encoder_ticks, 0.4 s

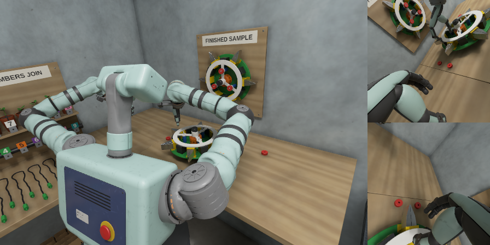R joints 114 32 -61 90 101 -97 83, 545 98 981, -3 0 -100, 85 53 -3, 41, tips 12 12 104, 20 66 106, 5 66 105. L joints 114 117 -77 113 143 -79 11, 468 368 1019, -1 -1 -100, -82 57 0, 49, tips 13 -9 104, 20 -70 105, 5 -70 105. Torso joints 118. Base. Camera -178 -394 1363, 77 49 -41, 49 -87 -11
3344,2407,1351,3077,3203,941,2987,41,12,12,104,20,66,106,5,66,105,3351,3374,1168,3332,3671,1151,2171,49,13,-9,104,20,-70,105,5,-70,105,118,0,0,2048

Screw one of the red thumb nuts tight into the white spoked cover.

3372,2232,1300,2886,3098,983,3021,41,12,12,104,20,65,106,5,66,105,3351,3373,1169,3333,3670,1151,2172,48,13,-9,105,20,-70,105,5,-70,105,118,0,0,2048
